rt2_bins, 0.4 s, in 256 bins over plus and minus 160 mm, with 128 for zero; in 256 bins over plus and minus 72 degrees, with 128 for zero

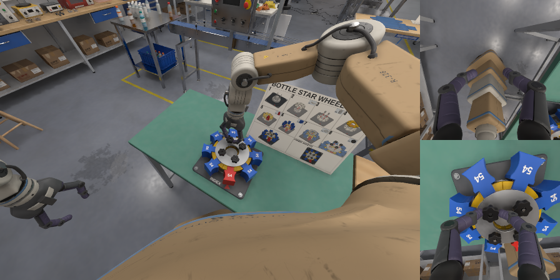R 411 -218 117, 0 0 -100, -87 -50 0, 25, tips 0 -20 145, 0 22 146. L 289 347 152, 0 0 -100, 83 -56 0, 47, tips 0 32 146, 0 -32 146. Base. Head -17 54. Camera 87 -21 620, 55 -17 -82, -30 -95 0

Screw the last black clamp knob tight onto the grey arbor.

0 127 127 128 128 128 46 234 128 128 128 128 128 128 128 128 128 128 128 128 159 128 128 128 128 128 128 128 128 128 128 128
